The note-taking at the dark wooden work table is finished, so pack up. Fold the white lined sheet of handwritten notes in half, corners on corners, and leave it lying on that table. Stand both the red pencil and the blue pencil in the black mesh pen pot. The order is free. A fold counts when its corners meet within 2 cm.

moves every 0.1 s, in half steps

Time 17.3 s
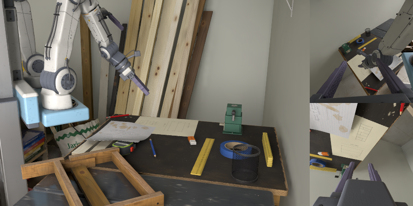C517 R490602623564577505495498600037e424493583 L456534640564553444428515432080e352491639

R375558568496496515500
R371556559496496515500
R368556552497496517500
R365556542499496516500
R364558534499494518500
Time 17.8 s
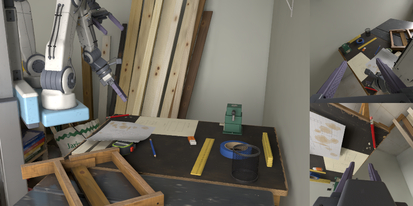C517 R464613634556583504492500600037e420496595 L456534640564553444428514432080e352491639

R383564523500494515500
R412570514500496513500
R446570507
R473562504
R487544501
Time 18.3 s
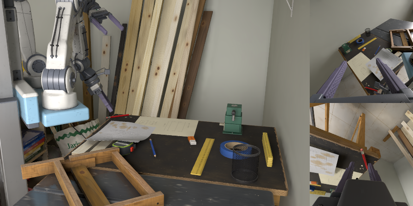C517 R450626636550586505490500600037e415501607 L456534640564553444428514432080e352491639

R496526500
hold
hold
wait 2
R500502500
R501506502
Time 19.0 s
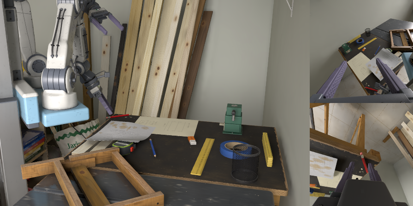C517 R449628636550586505490500600037e415503610 L456534640564553444428515432080e352491639

R501510502
R501512502
R500512500
R500512500
R500512500
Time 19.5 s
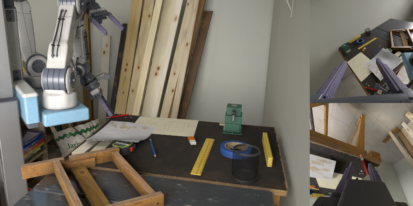C517 R449631637550586505490500600037e415505613 L456534640564553444428514432080e352491639

R500512500
R500512500
R500514500
R500514500
R500512500
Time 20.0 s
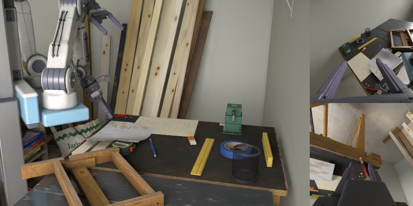C517 R449634637550586505490500600037e416507616 L456534640564553444428514432080e352491639

R500512500
R500512500
R500500500
hold
hold
hold
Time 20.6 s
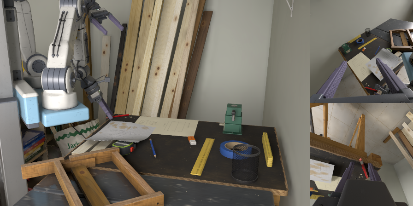C517 R449634637550586505490500599037e416508616 L456534640564553444428514432080e352491639

hold
hold
R500500500500500500463
hold
hold
hold
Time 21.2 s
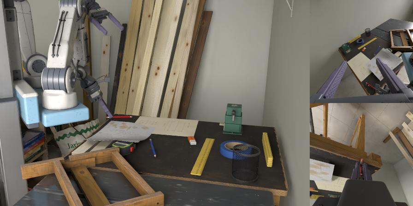C517 R449634637550586505490500600006e416507616 L456534640564553444428515432080e352491639

hold
hold
R503484501
R506464499497498499500
R522444490490494498500
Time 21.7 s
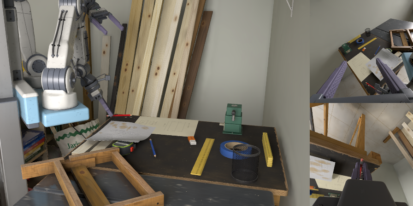C517 R450631637550586505489501599006e416506614 L456534640564553444428514432080e352491639

R541436479482490495500
R565446464473486493500
R581460450465482492500
R589472440458478490500
R592476432456476491500
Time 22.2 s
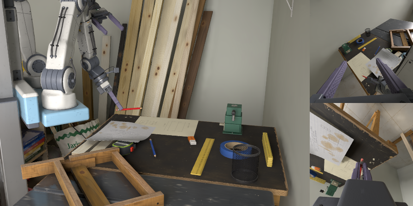C517 R464622628554584493479522595006e421501605 L456534640564553444428514432080e352491639

R591476425455476494500
R589476420456476496500
R587476416455474498500
R586476414456474500500
R588476414455476503500
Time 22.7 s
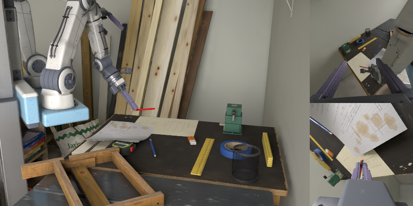C517 R482617612558578478464549579006e429500601 L456534640564553444428515432080e352491639

R589476415455476503500
R591474415456476505500
R591472415457476507500
R590470413457476511500
R590470413457476513500
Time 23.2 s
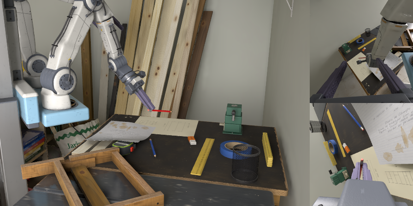C517 R500612595559573465450567554006e438500594 L456534640564553444428515432080e352491639

R590470413458476515500
R588468409458476515500
R588466409459476516500
R587464407457478517500
R585464406458478519500
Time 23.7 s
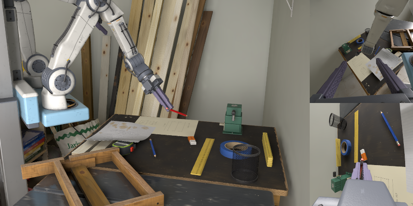C517 R518605577558568454435572525006e445501587 L456534640564553444428515432080e352491639

R584462405459478521500
R581462404462478522500
R580460402462478522500
R580460400462478524500
R576458397461478525500
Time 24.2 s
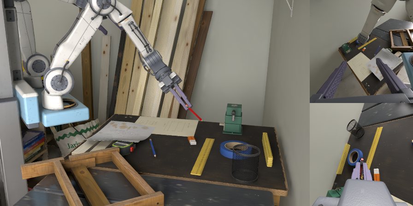C517 R535598557555563445423563496006e452503579 L456534640564553444428515432080e352491639

R575458395461478526500
R573458394461478526500
R572458392461478526500
R569458391461478526500
R568458390461480526500
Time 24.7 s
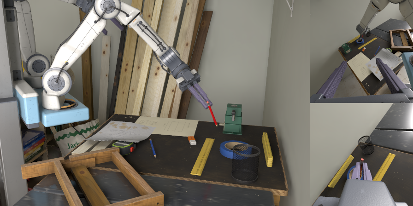C517 R550589536553557437416544469006e459506571 L456534640564553444428515432080e352491639

R566458389464480527500
R565458387464480527500
R562458386462480528500
R561460384461480526500
R559464383461480526500
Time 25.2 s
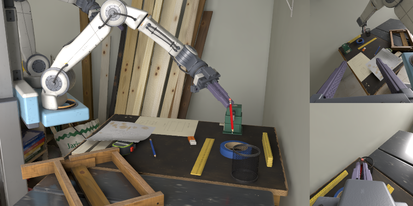C517 R563581513551551430415517450006e466512563 L456534640564553444428515432080e352491639

R554476392465482525500
R545490405470486520500
R530510431478490514500
R519522454484494509500
R510522478
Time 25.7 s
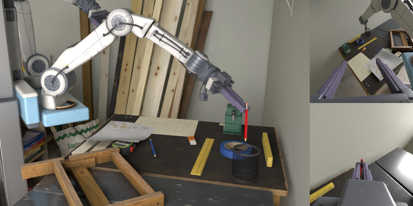C517 R570581497551544426419497442006e473519555 L456534640564553444428515432080e352491639

hold
hold
hold
hold
R500516500
R500532500
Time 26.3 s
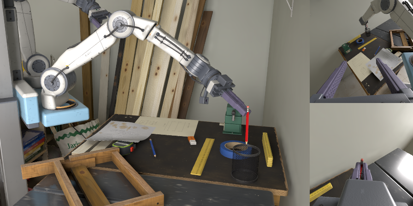C517 R570583496551544426419496441006e474521555 L456534640564553444428515432080e352491639

R500558500
R502574499
R501588502
R501590502
R501584502
